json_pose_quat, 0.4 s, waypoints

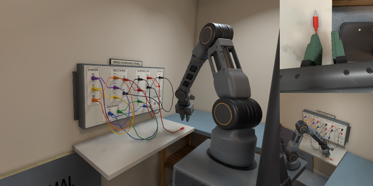R 372 -253 92, 5 -41 -91, -99 -15 1, 21. Base. Camera -62 615 378, 69 -71 -15, -72 -70 3
{"arm": {"position": [0.372, -0.253, 0.092], "rotation": [0.143, 0.741, -0.637, 0.157], "gripper": 0.021}, "base": [0.000, 0.000, 0.000]}

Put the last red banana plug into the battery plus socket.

{"arm": {"position": [0.405, -0.263, 0.057], "rotation": [0.157, 0.683, -0.697, 0.151]}}
